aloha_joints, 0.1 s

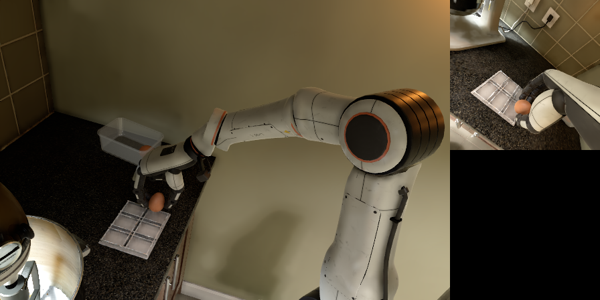R joints 44 7 121 39 43 -98, 499 -266 967, 0 0 -100, 100 10 0, 35, tips 21 38 176, 34 95 179, 9 93 177, -14 58 81, -31 59 74. Torso joints 516. Camera 282 359 1651, 8 -81 -59, -96 -23 17
[0.772, 0.127, 2.113, 0.681, 0.747, -1.716, 0.26, 0.021, 0.038, 0.176, 0.034, 0.095, 0.179, 0.009, 0.093, 0.177, -0.014, 0.058, 0.081, -0.031, 0.059, 0.074, 0.516]

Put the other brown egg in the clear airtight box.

[0.783, 0.166, 1.990, 0.587, 0.819, -1.660, 0.14, 0.022, 0.046, 0.174, 0.033, 0.088, 0.176, 0.008, 0.091, 0.177, -0.015, 0.060, 0.080, -0.030, 0.059, 0.073, 0.516]
